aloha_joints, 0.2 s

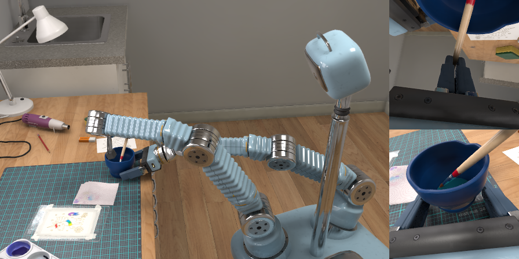R joints -84 74 -39 50 60 19 146, 364 550 24, 37 85 -39, 92 -40 1, 90. L joints 71 7 22 68 38 91 -91, 424 523 126, 62 -52 -59, 64 77 0, 8. Torso joints 234. Camera -893 824 902, 80 -34 -50, -39 -92 0
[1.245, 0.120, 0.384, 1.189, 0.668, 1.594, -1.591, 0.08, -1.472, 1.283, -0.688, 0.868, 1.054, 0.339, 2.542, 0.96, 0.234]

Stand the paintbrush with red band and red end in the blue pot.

[1.262, 0.121, 0.374, 1.209, 0.680, 1.597, -1.624, 0.00, -1.472, 1.284, -0.690, 0.867, 1.054, 0.341, 2.546, 0.93, 0.234]
